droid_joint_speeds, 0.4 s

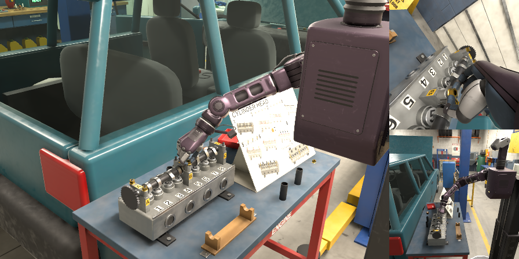R joints 61 40 -93 81 102 -30 -72, 512 -88 974, 30 3 -95, 0 100 3, 4, tips 15 26 91, 16 48 91, 6 37 56, -9 35 49, -18 34 45. Torso joints 878. Base. Camera -155 694 1559, 58 -71 -41, -77 -64 2

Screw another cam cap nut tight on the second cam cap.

[0.07, 0.01, -0.09, 0.06, -0.16, 0.03, 0.18, 0.98, -0.002, -0.005, 0.001, -0.001, 0.004, 0.003, 0.000, 0.000, 0.000, 0.000, 0.000, 0.000, 0.000, 0.000, 0.000, 0.000, 0.000, 0.000, 0.000]
